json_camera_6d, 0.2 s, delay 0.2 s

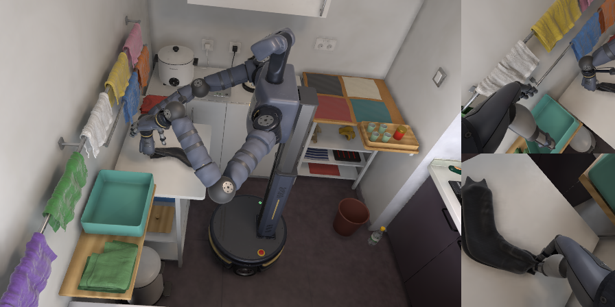R -418 -13 1775, -13 21 97, 4 98 -21, 0, tips 12 42 125, 17 54 126, 6 45 63, -10 43 56, -22 42 51. L -313 -65 1296, -17 65 74, 92 38 -12, 96, tips 15 12 123, 21 -106 124, 4 -106 125, -13 -107 122, -28 -103 103. Base. Camera 1370, 9 -68 -73
{"right": {"position": [-0.418, -0.013, 1.775], "rotation": [0.991, -0.007, 0.135, 0.035, 0.978, -0.207], "gripper": 0.000, "thumb": [0.012, 0.042, 0.125], "index": [0.017, 0.054, 0.126], "middle": [0.006, 0.045, 0.063], "ring": [-0.010, 0.043, 0.056], "little": [-0.022, 0.042, 0.051]}, "left": {"position": [-0.313, -0.065, 1.296], "rotation": [0.363, -0.655, 0.663, 0.915, 0.383, -0.124], "gripper": 0.096, "thumb": [0.015, 0.012, 0.123], "index": [0.021, -0.106, 0.124], "middle": [0.004, -0.106, 0.125], "ring": [-0.013, -0.107, 0.122], "little": [-0.028, -0.103, 0.103]}, "base": [0.000, 0.000, 0.000]}

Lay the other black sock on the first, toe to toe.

{"right": {"position": [-0.419, -0.018, 1.768], "rotation": [0.991, -0.008, 0.135, 0.037, 0.976, -0.214], "gripper": 0.001, "thumb": [0.018, 0.073, 0.112], "index": [0.022, 0.023, 0.111], "middle": [0.006, 0.045, 0.063], "ring": [-0.010, 0.043, 0.055], "little": [-0.022, 0.042, 0.051]}, "left": {"position": [-0.313, -0.066, 1.296], "rotation": [0.363, -0.654, 0.664, 0.916, 0.383, -0.124], "gripper": 0.096, "thumb": [0.015, 0.012, 0.123], "index": [0.021, -0.105, 0.124], "middle": [0.004, -0.106, 0.125], "ring": [-0.013, -0.107, 0.122], "little": [-0.028, -0.104, 0.102]}, "base": [0.000, 0.000, 0.000]}
